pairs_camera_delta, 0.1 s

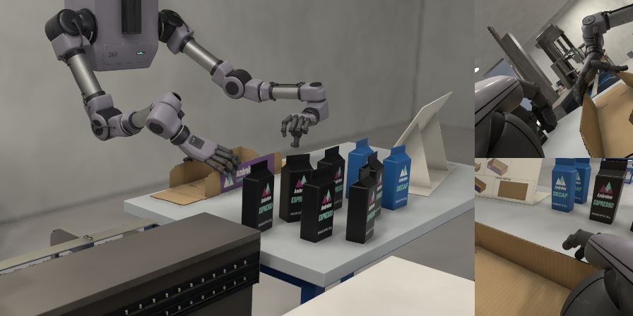R -76 24 1931, 21 69 69, 92 10 -38, 96, tips 15 -38 106, 29 132 105, 5 133 106, -19 133 102, -45 125 81. L 173 -54 2121, -33 87 -36, 36 47 81, 33, tips 16 -13 111, 24 -80 112, 5 -43 74, -11 -40 67, -27 -38 60. Base. Camera 1354, 3 -97 -24

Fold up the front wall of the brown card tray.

R: position x=-3 y=+7 z=+6 rotation rx=-0.2 ry=+0.5 rz=-1.2 thumb thumb_x=-8 thumb_y=+0 thumb_z=-2 index index_x=+0 index_y=+0 index_z=+0 middle middle_x=+0 middle_y=+0 middle_z=+0 ring ring_x=+0 ring_y=+1 ring_z=+0 little little_x=+0 little_y=+0 little_z=+1 | L: position x=-31 y=-3 z=+18 rotation rx=+0.0 ry=-0.5 rz=-0.1 grip=-1 thumb thumb_x=+0 thumb_y=+0 thumb_z=+0 index index_x=+0 index_y=+0 index_z=-1 middle middle_x=+0 middle_y=+0 middle_z=+0 ring ring_x=+0 ring_y=+0 ring_z=+0 little little_x=+0 little_y=+0 little_z=+0 | base forward=+0 left=+0 turn_left=+0.0
